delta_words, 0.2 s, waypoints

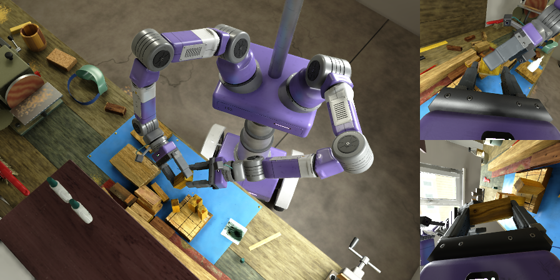R -77 1246 486, 56 35 -75, -50 86 2, 86. L -43 1226 485, -92 39 3, 5 3 100, 52. Camera 1424, 2 89 45, 100 -2 0

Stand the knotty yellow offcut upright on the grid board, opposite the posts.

R left 1 cw 1 tipleft 1 close 7 L left 5 down 2 tipaway 0 close 8
